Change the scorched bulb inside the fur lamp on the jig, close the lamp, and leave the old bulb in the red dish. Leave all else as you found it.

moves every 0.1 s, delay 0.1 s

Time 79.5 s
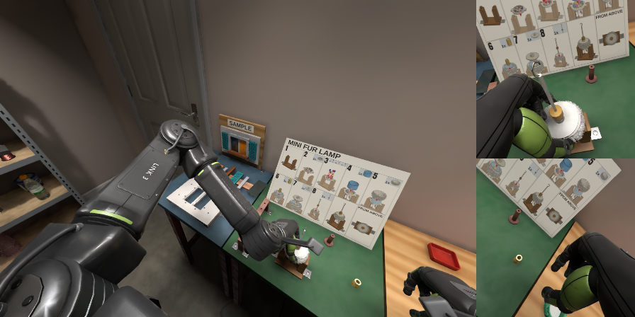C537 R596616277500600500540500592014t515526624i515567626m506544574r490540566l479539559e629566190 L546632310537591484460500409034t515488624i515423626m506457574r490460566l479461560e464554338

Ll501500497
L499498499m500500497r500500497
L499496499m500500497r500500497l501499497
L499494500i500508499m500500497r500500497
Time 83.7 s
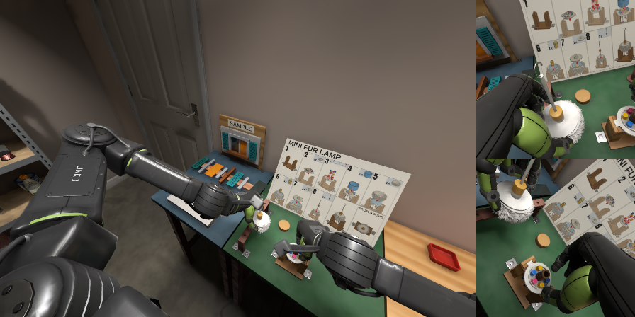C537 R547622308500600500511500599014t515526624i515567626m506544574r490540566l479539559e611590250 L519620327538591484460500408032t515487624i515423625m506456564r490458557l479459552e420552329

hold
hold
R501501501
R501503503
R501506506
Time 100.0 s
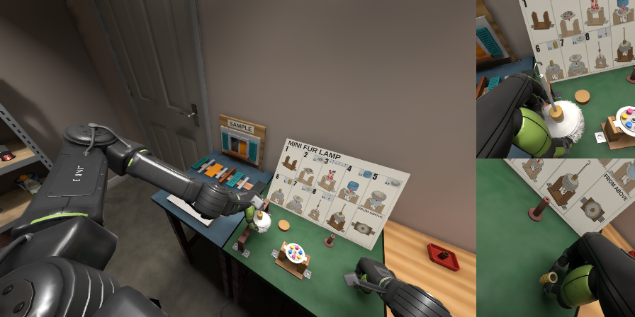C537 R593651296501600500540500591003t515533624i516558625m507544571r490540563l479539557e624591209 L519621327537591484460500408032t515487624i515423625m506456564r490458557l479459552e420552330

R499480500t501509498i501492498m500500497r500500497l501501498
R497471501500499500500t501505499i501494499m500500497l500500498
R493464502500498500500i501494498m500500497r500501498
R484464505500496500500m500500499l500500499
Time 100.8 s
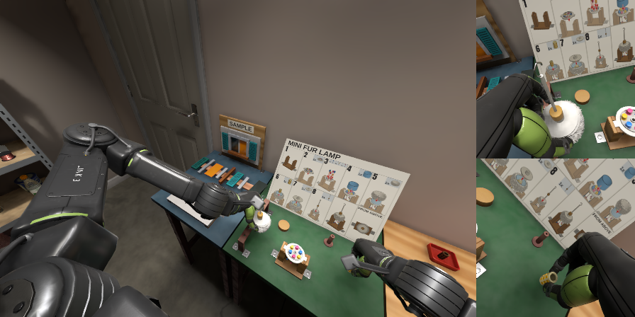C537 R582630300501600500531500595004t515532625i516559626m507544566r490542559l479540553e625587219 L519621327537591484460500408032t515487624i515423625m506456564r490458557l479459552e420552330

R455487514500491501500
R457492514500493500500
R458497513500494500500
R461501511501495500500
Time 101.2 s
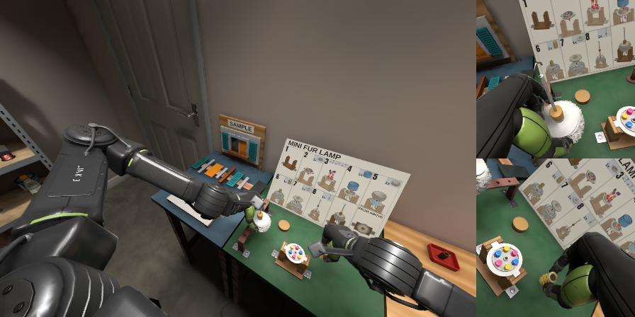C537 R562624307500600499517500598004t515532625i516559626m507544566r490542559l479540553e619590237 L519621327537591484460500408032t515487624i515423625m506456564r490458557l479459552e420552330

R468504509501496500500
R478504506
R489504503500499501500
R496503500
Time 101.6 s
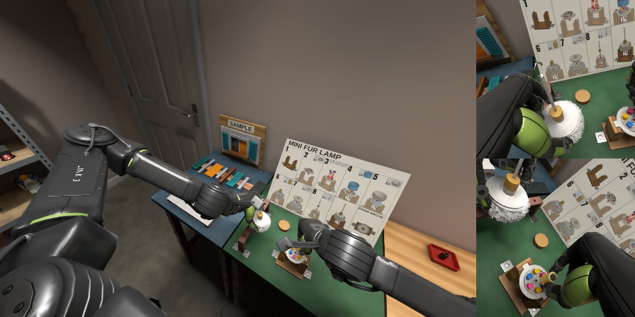C537 R548626311500600500512500599004t515532625i516559626m507544566r490542559l479540553e611593249 L519621327538591484460500408032t515487624i515423625m506456564r490458557l479459552e420552330

hold
hold
hold
hold
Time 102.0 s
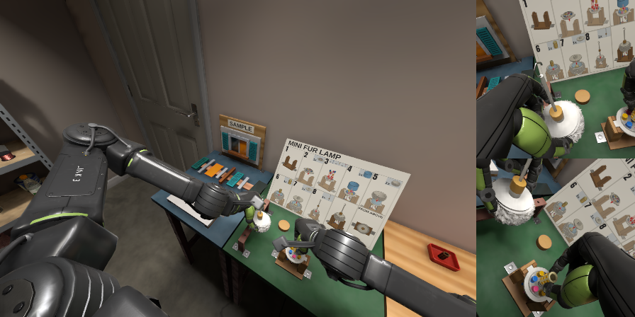C537 R547627311500600500511500599004t515532625i516559626m507544566r490542559l479540553e610594249 L519621327538591484460500408032t515487624i515423625m506456564r490458557l479459552e420552330

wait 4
R501501498
R502502498
R503504499
R503505499
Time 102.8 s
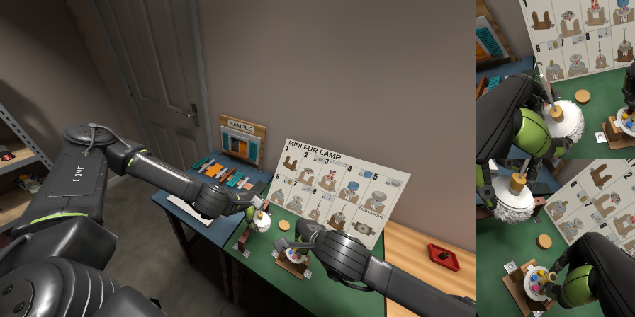C537 R547628311500600500511500599004t515532625i516559626m507544566r490542559l479540553e610594249 L519621327538591484460500408032t515487624i515423625m506456564r490458557l479459552e420552330

R502505499
R502503499
hold
hold
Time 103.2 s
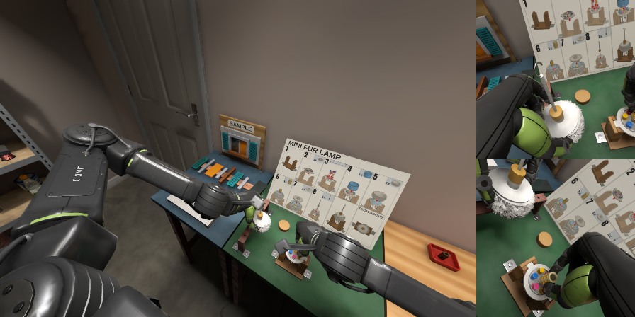C537 R548630311500600500511500599004t515532625i516559626m507544566r490542559l479540553e611595247 L519621327538591484460500408032t515487624i515423625m506456564r490458557l479459552e420552330

hold
R499499499
R498500499
R499501499
R499502499
R500503498
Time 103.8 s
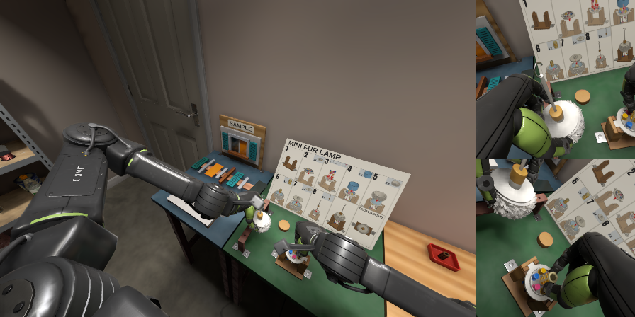C537 R548630312500600500511500599004t515532625i516559626m507544566r490542559l479540553e610595247 L519621327538591484460500408032t515487624i515423625m506456564r490458557l479459552e420552330

R500503498
R500503499
R500502499
R500502499
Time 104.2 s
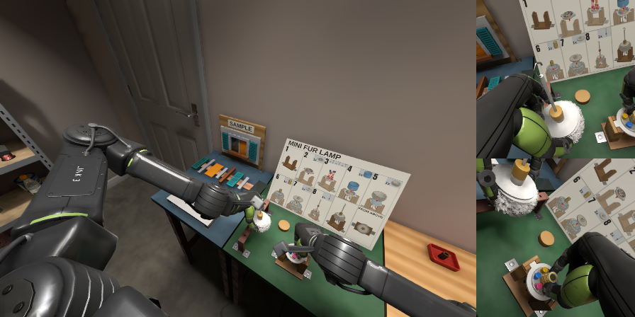C537 R548632311500600500511500599004t515532625i516559626m507544566r490542559l479540553e610596247 L519621327538591484460500408032t515487624i515423625m506456564r490458557l479459552e420552330

hold
Rt500507498m500500501
Rt501509497i501493498m499500500
Rt501510497i501492498m500500499r500500499
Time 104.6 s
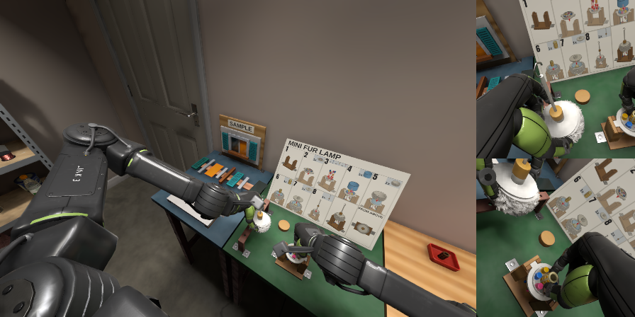C537 R548632312499600500511500599004t515532625i516558625m507544567r490542559l479540553e610596247 L519621327538591484460500408032t515487624i515423625m506456564r490458557l479459552e420552330

Rt501511497i501491497m500501497r499501498l500501499
Rm500500498
Rt501505499i501496499m499500500r500500499
Rt500499500i500501500m500500502r501499501l500499501
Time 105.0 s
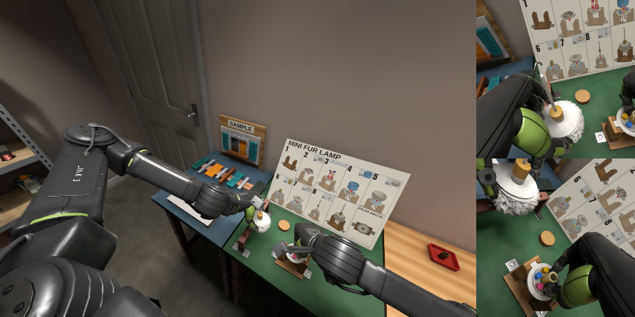C537 R548632312499600500511500599004t515533624i516558625m507545564r490543557l478541552e610596247 L519621327538591484460500408032t515487624i515423625m506456564r490458557l479459552e420552330

Rt500497500i500503500m500500502l500499501
Rt500496500i499505500
Rt500493500i499509500m500499503r500500502l500500502
Rt500495500i499510500m500498504l500500503
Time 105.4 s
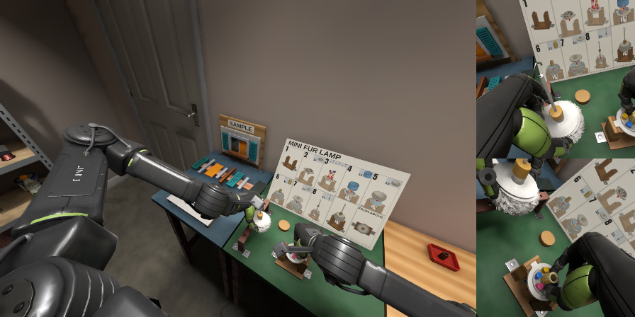C537 R548632312499600500511500599008t515529624i516560625m506545567r491542559l478540553e610596247 L519621327538591484460500408032t515487624i515423625m506456564r490458557l479459552e420552330

Rt500498500i499510500m500499505l500500503
Ri499504500m500500505r499500502
R500497499i500499500m500500502l500500502
R500495498i500497500m500500502r499500502
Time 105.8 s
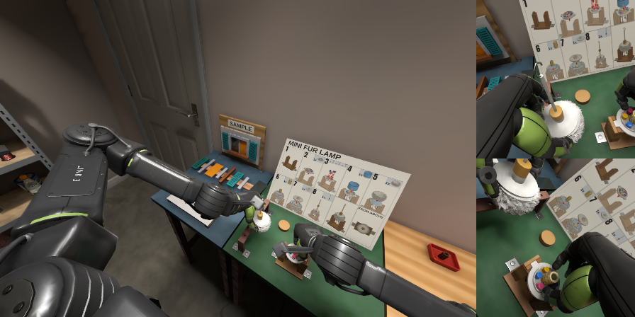C537 R548633311500600500511500599016t515526624i515571625m507543572r490542561l478540556e610596247 L519621327538591484460500408032t515487624i515423625m506456564r490458557l479459552e420552330

R501490498r500500502
R502485498r500500502l501500501
R504480496i500499500m500501501r500500502
R509476493
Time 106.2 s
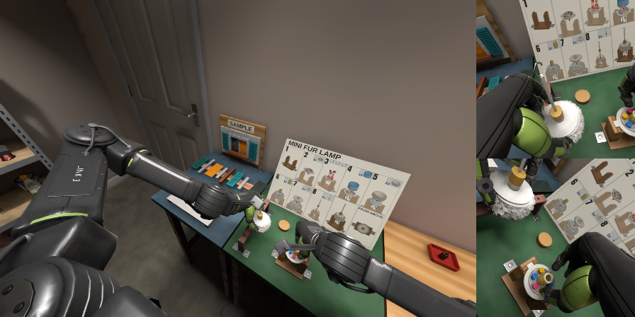C537 R548628311499600500511500599014t515526624i515568625m507543573r490542563l478540558e611594248 L519621327538591484460500408032t515487624i515423625m506456564r490458557l479459552e420552330

R517475487500501500500l500499501
R526477480500503499500r500499501
R533484474500505500500
R538491470500507500500r500499501
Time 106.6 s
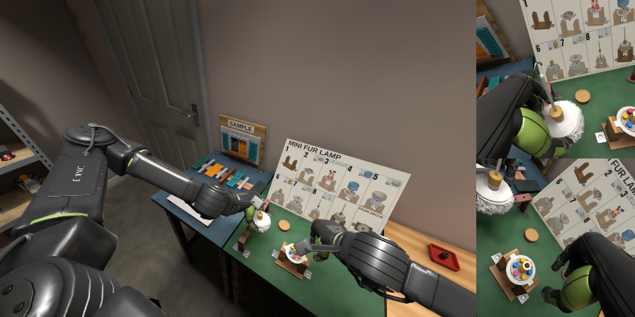C537 R557618305500600500514500599015t515526624i515568625m507544574r490541565l478539559e617588243 L519621327538591484460500408032t515487624i515423625m506456564r490458557l479459552e420552330

R539495467500508500500r500499501
R540495467500508500500
R540496467499508500500
R536497472499507500500
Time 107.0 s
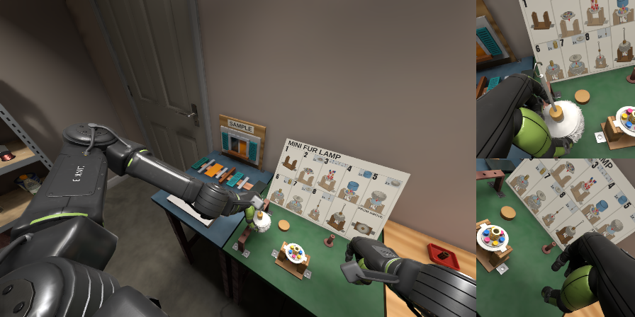C537 R574616291500600501526500597015t515526624i515568625m507544574r490540566l478539559e626582223 L519621327538591484460500408032t515487624i515423625m506456564r490458557l479459552e420552330

R520498485
R505499496500501500500
hold
hold
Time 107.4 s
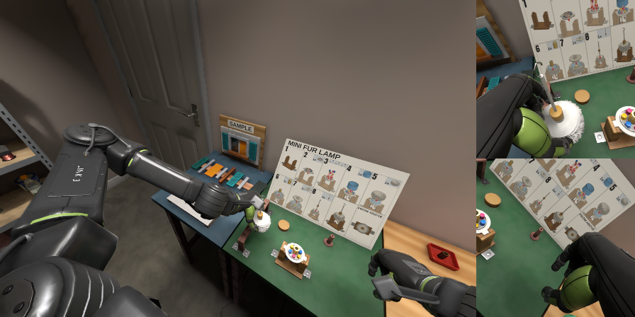C537 R582615286500600500531500595015t515526624i515568625m507544574r490540566l478539559e629577209 L519621327537591484460500408032t515487624i515423625m506456564r490458557l479459552e420552330

hold
hold
hold
R499499500
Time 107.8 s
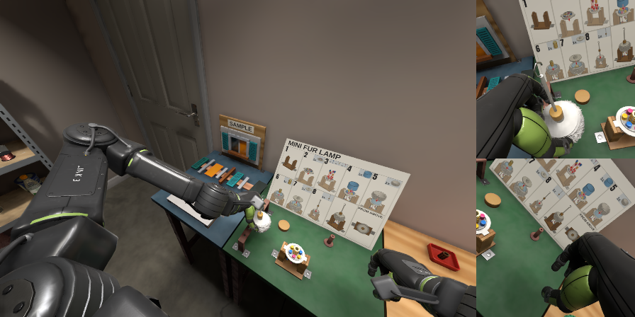C537 R582615285500600500531500595015t515526624i515568625m507544574r490540566l478539559e629577209 L519621327537591484460500408032t515487624i515423625m506456564r490458557l479459552e420552330

R499499500
hold
hold
R502499498500498500500 L502499497
R505498496500496500500 L506499495
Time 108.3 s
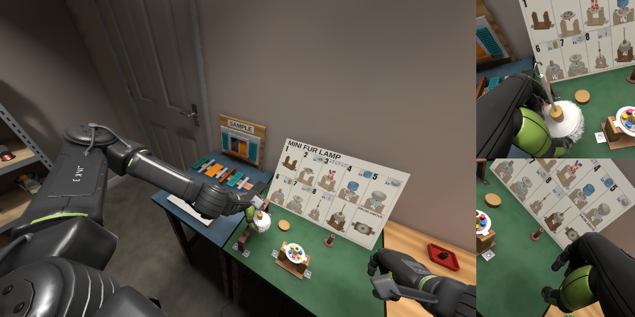C537 R582615286500600500531500595015t515526624i515568625m507544574r490540566l478539559e629577209 L519621327537591484460500408032t515487624i515423625m506456564r490458557l479459552e420552330

R510498494500493500500 L511499492
R516499493500489500500 L516499489501500500500
R521499492500485500500 L521499486
R523498491500484500500 L524500484
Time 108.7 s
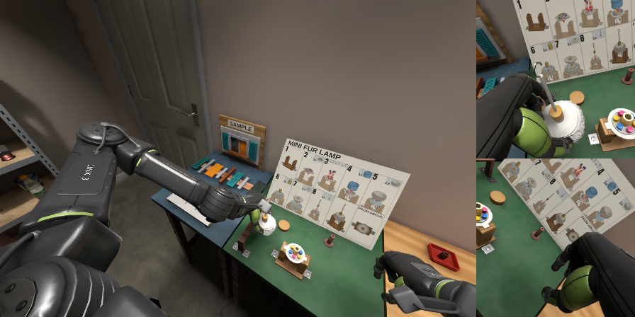C537 R586615284500600499520500598015t515526624i515568625m507544574r490540566l478539559e630572200 L524621324538591484460501408032t515487624i515423625m506456564r490458557l479459552e426553333

R521497492500485500500 L525500483
R517497493500487500500 L525500482
R512497495501491500500 L525499483e540500506
R507498497501495500500 L524499484e540500503
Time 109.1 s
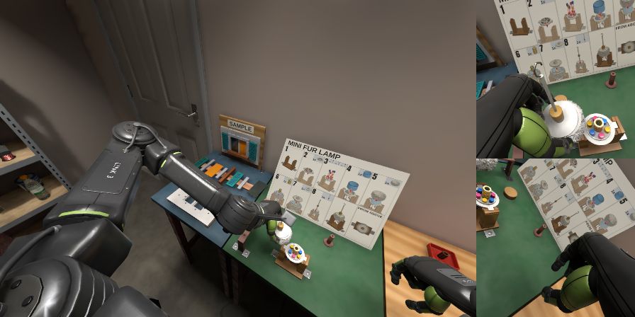C537 R595615281501600499497501600015t515526624i515568625m507544574r490540566l478539559e628564188 L534621317537591484460501408032t515487624i515423625m506456564r490458557l479459552e441555337

L521499485500500500500e533501502
R499499499500499500500 L517500488e525503501
L511499492e516504500
L506499495e510501500
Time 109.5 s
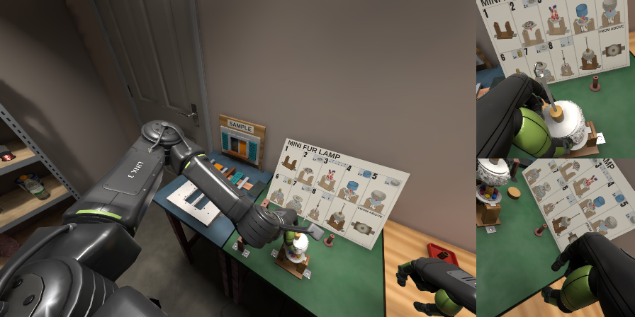C537 R597614280500600500492500600015t515526624i515568625m507544574r490540566l478539559e628563186 L544621311537592484460501408032t515487624i515423625m506456564r490458557l479459552e456555339

Le506501499
hold
hold
hold
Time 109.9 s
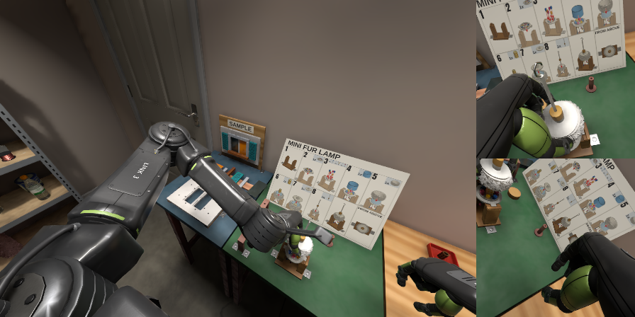C537 R597614280500600500492500600015t515526624i515568625m507544574r490540566l478539559e628563185 L546621310537591484460501408032t515487624i515423625m506456564r490458557l479459552e458555338

hold
R498500500 L497499500
hold
hold
hold
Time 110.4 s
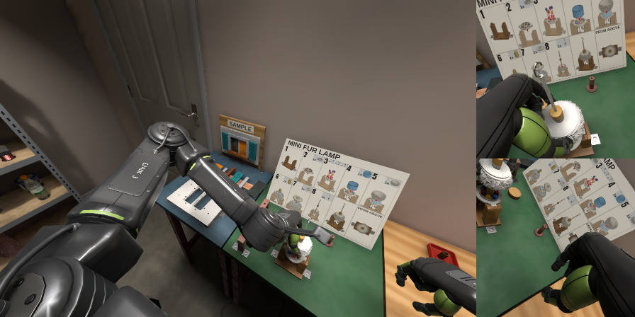C537 R597615280500600500492500600015t515526624i515568625m507544574r490540566l478539559e628563186 L546621310537591484460501408032t515487624i515423625m506456564r490458557l479459552e458556338

L499500499
L499502499
L498504499
L498505499
L499506500
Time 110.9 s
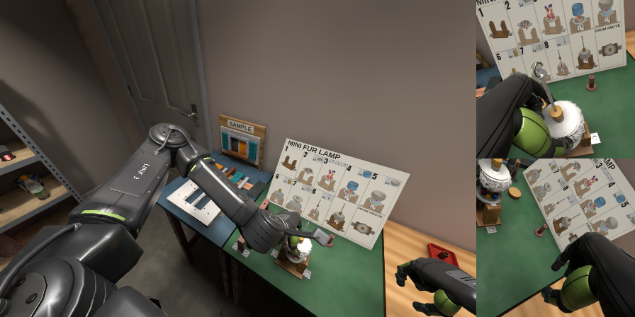C537 R597615280500600500492500600015t515526624i515568625m507544574r490540566l478539559e628563186 L545623310537591484460501408032t515487624i515423625m506456564r490458557l479459552e458556339

L499507499
L499507498
L499506499500500501500
L499504500
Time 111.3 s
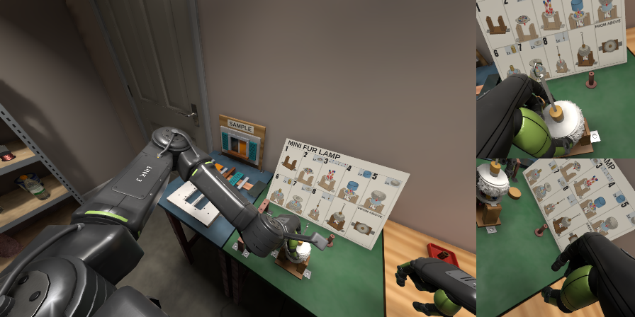C537 R597614280500600500492500600015t515526624i515568625m507544574r490540566l478539559e628563186 L546626309537591484460500408032t515487624i515423625m506456564r490458557l479459552e459559338

L499502499
L499501499
hold
hold
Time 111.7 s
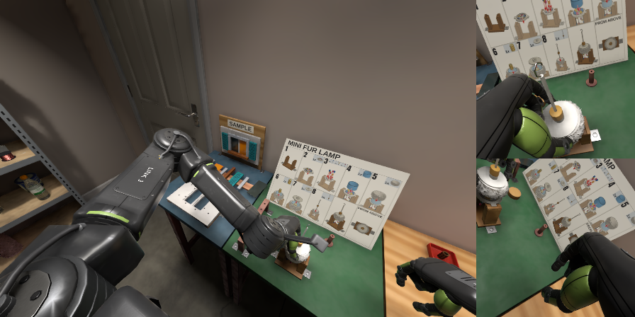C537 R597615280500600500492500600015t515526624i515568625m507544574r490540566l478539559e628563186 L546627309536592484460500408032t515487624i515423625m506456564r490458557l479459552e459560338

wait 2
L498501500
L498503500
L499504500
L499504499
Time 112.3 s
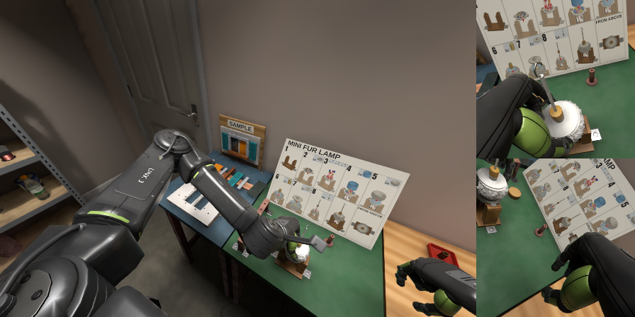C537 R597614280500600500492500600015t515526624i515568625m507544574r490540566l478539559e628563186 L546629309536592484460500408032t515487624i515423625m506456564r490458557l479459552e459561338

L499503499
L499502500
L499502500
hold
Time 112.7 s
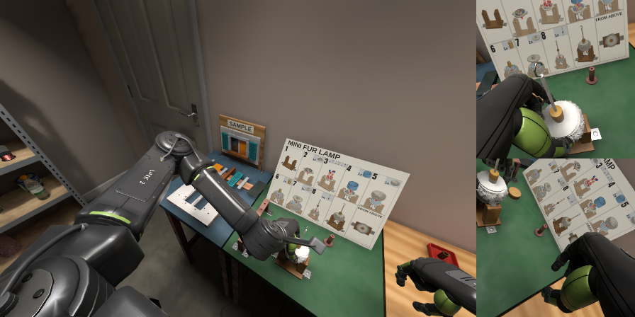C537 R597615280500600500492500600015t515526624i515568625m507544574r490540566l478539559e628563186 L546630309537592484460500408032t515487624i515423625m506456564r490458557l479459552e459562338

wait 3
L499500499
hold
L499500500
L499500500
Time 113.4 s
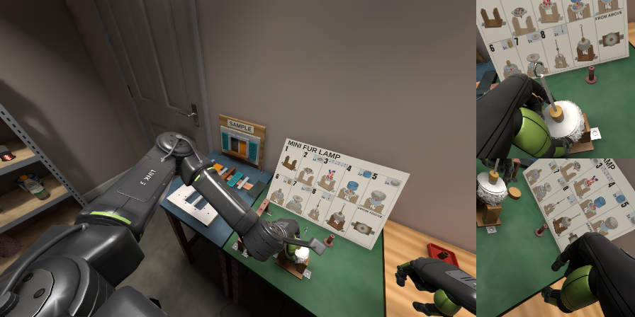C537 R597615280500600500492500600015t515526624i515568625m507544574r490540566l478539559e628563186 L546631309537592484460500408032t515487624i515423625m506456564r490458557l479459552e460562338

hold
L499500499
hold
hold
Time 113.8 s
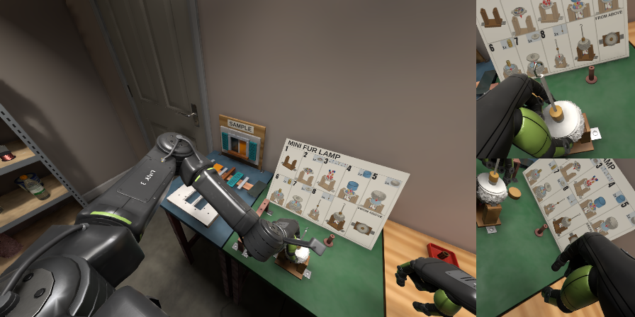C537 R597614280500600500492500600015t515526624i515568625m507544574r490540566l478539559e628563186 L546631309537592484460500408032t515487624i515423625m506456564r490458557l479459552e460563338

hold
L498499500
hold
L499500500
L499501499
L499501499
